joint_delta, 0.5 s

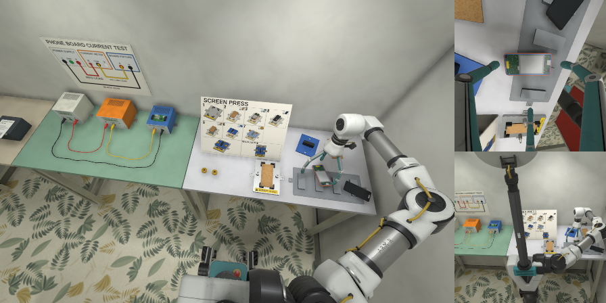R joints 109 54 -124 69 -69 87 29, 552 -394 64, -22 5 -97, -92 33 22, 151, tips 0 -83 200, 71 41 200, -71 41 200. Torso joints 338. Base. Camera 84 -4 996, 50 5 -87, 10 -100 -1

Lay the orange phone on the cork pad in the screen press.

R485500502508501483505501t500500500i500500500m500500500 B500500500
